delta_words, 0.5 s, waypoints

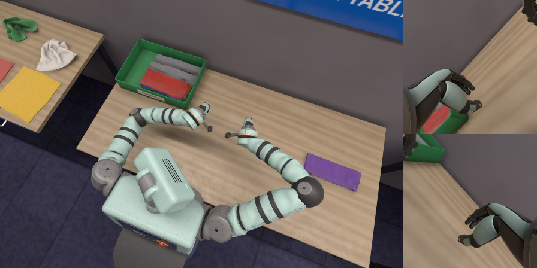R 206 992 387, 2 100 6, 36 -7 93, 25, tips 13 20 105, 18 58 105, 3 59 105. L 16 991 461, 3 100 7, -36 7 -93, 26, tips 13 -20 104, 18 -58 106, 3 -59 105. Base. Camera 1122, 0 94 34, 100 0 0

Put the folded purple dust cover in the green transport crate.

R near 1 tipaway 0 open 1t500500500i500500500m500500500 L near 1 tipaway 0t500500500i500500500m500500500 B487346501
